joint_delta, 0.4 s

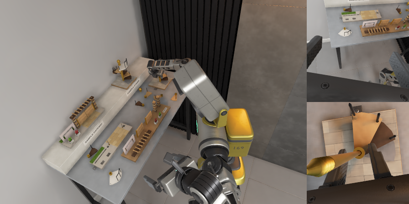R joints 84 76 -101 53 -111 76 94, 359 -730 66, -16 -45 -88, -94 34 -1, 34. L joints 56 102 11 109 -40 92 -6, 250 313 510, 59 -56 -58, -72 -70 -6, 110. Torso joints 425. Base. Camera 172 659 1153, 14 -70 -70, -99 -7 -12

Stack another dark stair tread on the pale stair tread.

R507506502516494510507500 L501499500500500501500500 B500500500
